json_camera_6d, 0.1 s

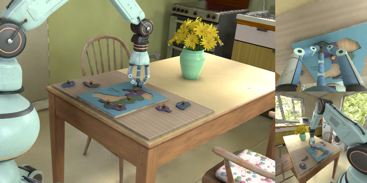R 2 -39 1580, -6 93 37, -4 37 -93, 8, tips 0 -13 146, 10 6 145, -11 6 145. Base. Camera 598, 6 -93 -37
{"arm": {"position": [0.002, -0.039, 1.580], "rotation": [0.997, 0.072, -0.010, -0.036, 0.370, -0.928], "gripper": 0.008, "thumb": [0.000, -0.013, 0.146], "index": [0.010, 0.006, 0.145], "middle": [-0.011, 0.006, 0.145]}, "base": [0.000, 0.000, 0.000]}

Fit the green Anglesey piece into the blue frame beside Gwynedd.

{"arm": {"position": [0.001, -0.038, 1.580], "rotation": [0.997, 0.072, -0.010, -0.036, 0.370, -0.928], "gripper": 0.000, "thumb": [0.000, -0.002, 0.140], "index": [-0.004, -0.002, 0.137], "middle": [0.003, -0.002, 0.137]}, "base": [0.000, 0.000, 0.000]}
